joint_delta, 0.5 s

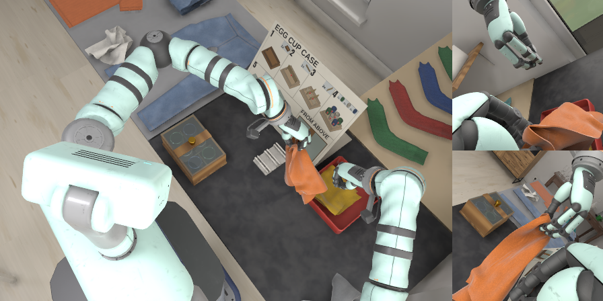R joints 65 44 -41 81 130 -97 -19, 514 -109 319, 0 3 -100, -4 100 3, 0, tips 12 37 104, 18 44 105, 3 43 105. L joints 78 51 -65 107 92 -66 42, 486 42 322, 2 -3 -100, -62 78 -4, 0, tips 13 -37 102, 19 -49 105, 4 -50 105. Torso joints 321. Base. Camera 87 -229 1228, 24 36 -90, 82 -57 0

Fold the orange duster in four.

Rt501503499i500498499m500499500 L500500500500500500500499t501489496i499508497m500504499
